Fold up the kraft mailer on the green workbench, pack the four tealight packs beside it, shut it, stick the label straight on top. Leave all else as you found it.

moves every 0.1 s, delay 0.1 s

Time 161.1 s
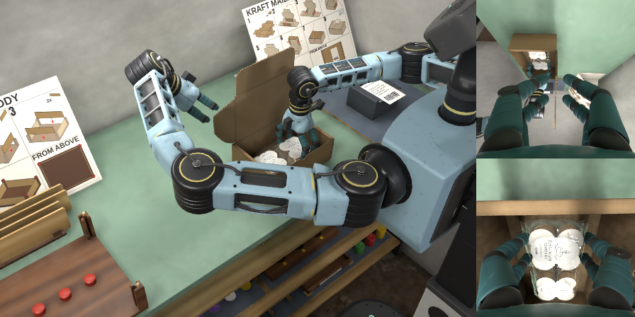C543 R539742520500600500562500422076t519455631i519547631m481547631r481452631e615681533 L478691498551576539437502578021t519519631i519482631m481481631r481519631e481661407

Rt500492500i500506500m500505500r500496500
Ri500503500
Rt500499500
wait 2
R501479500
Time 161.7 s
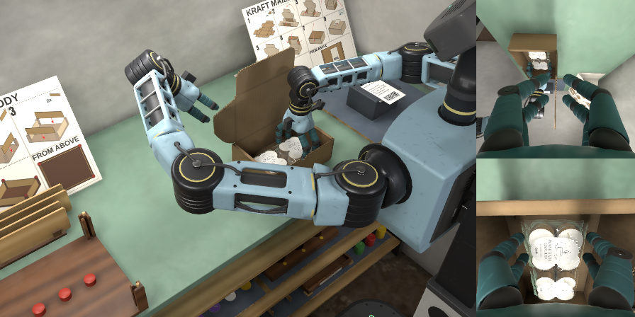C543 R539742520500600500562500422091t519447631i519553631m481553631r481448632e615681533 L478691498551576539437502578021t519519631i519482631m481481631r481519631e481661407

R501459500
R502443501
R505441502498500501500t500506500i500495500m500495500r500505500
R512443508494500506500t500512500i500489500m500488500r500511500
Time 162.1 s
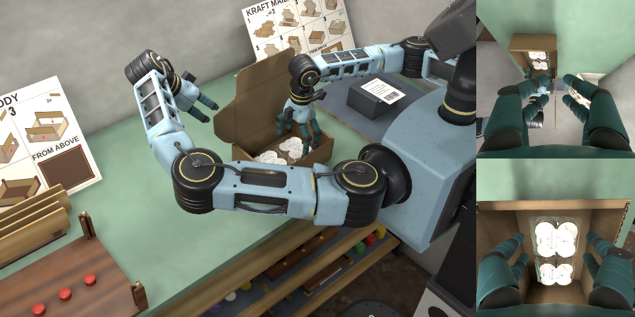C543 R539731520499600500562501422091t519447631i519553631m481553631r481448632e615677534 L478691498551576539438502578021t519519631i519482631m481481631r481519631e481661407

R521447515489500512500t500512500i500489500
R530455522485500518500t500512500i500489500m500489500r500511500
R534462525483500520500t500512500i500489500m500489500r500511500
R535468526483500521500t500512500i500489500m500488500r500511500
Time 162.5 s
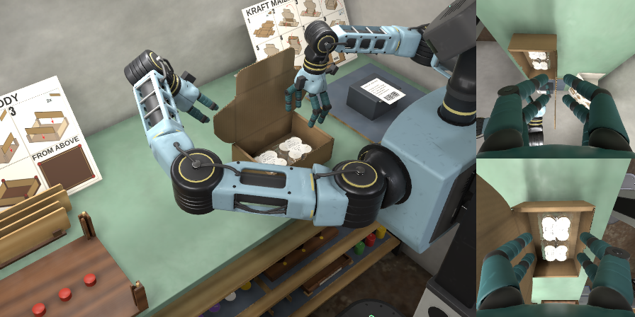C543 R544712524487599490562500422066t519460631i519542631m481542631r481458632e627672539 L478691498551576539438502578021t519519631i519482631m481481631r481519631e481661407

R532470526482500521500t500512500i500488500m500488500r500511500
R526471526482500522500t500512500i500488500m500488500r500512500
R520473525482500522500t500505500i500488500m500489500r500512500
R514474525482500522500t500504500i500494500m500494500r500506500
